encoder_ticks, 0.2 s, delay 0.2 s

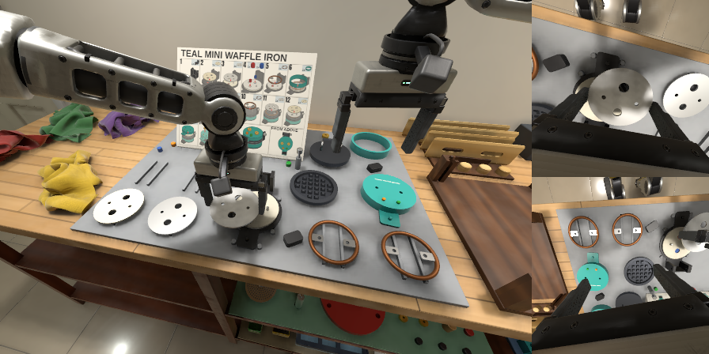R joints 116 42 -97 101 111 -97 59, 424 -172 215, 0 0 -100, 0 100 0, 110. L joints 113 23 -119 103 107 -68 62, 414 72 71, 0 1 -100, 17 99 1, 105. Torso joints 399. Base. Head 1 42. Camera 123 1 409, 74 1 -67, 2 -100 0
3364,2527,947,3199,3309,947,2720,110,3335,2305,698,3226,3270,1279,2756,105,399,0,0,2048,2060,2526

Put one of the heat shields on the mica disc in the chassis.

3365,2527,948,3199,3309,948,2720,110,3288,2213,717,3109,3283,1272,2739,103,400,0,0,2048,2060,2526
